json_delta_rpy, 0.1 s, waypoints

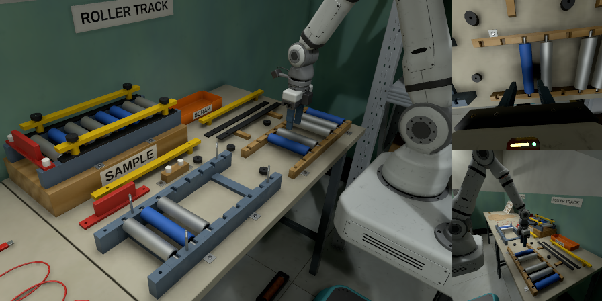R 445 -65 108, 0 0 -100, 4 -100 0, 43. Base. Camera -51 850 622, 55 -65 -52, -75 -66 2

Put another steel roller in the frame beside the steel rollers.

{"arm": {"position": {"x": 0.6, "y": -29.8, "z": -12.4}, "rotation": {"roll": -0.2, "pitch": -0.6, "yaw": -0.2}}, "base": {"forward": 0.0, "left": -0.1, "turn_left": 0.0}}
